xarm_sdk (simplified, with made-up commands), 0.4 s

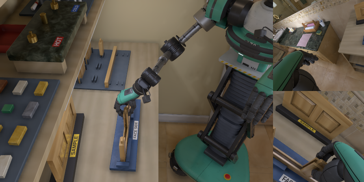R 594 -263 995, 1 2 -100, 69 -72 -1, 15, tips 16 33 124, 23 63 124, 4 63 123, -10 40 66, -22 39 60. L 480 184 1291, 0 0 -100, -100 0 0, 96, tips 15 12 123, 21 -106 124, 4 -106 125, -13 -107 122, -28 -104 102. Base. Camera 1088 294 1836, -51 -51 -69, -70 71 0
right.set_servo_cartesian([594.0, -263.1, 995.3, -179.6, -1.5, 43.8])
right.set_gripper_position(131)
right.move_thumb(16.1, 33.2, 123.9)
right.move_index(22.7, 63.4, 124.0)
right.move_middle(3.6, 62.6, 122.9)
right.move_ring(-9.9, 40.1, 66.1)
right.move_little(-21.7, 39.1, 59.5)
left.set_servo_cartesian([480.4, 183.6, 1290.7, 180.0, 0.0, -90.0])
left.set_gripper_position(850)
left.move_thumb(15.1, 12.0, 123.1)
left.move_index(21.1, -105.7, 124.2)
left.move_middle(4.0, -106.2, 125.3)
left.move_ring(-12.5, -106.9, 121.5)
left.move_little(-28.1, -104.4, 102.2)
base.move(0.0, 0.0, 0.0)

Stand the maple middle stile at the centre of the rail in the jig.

right.set_servo_cartesian([594.1, -263.0, 994.2, -179.7, -1.5, 43.8])
right.set_gripper_position(144)
right.move_thumb(16.1, 31.5, 123.9)
right.move_index(22.9, 64.7, 123.9)
right.move_middle(3.5, 63.8, 123.0)
right.move_ring(-10.0, 40.1, 66.2)
right.move_little(-21.1, 39.1, 60.2)
left.set_servo_cartesian([480.3, 183.6, 1290.8, 180.0, 0.0, -90.0])
base.move(0.0, 0.1, 0.0)
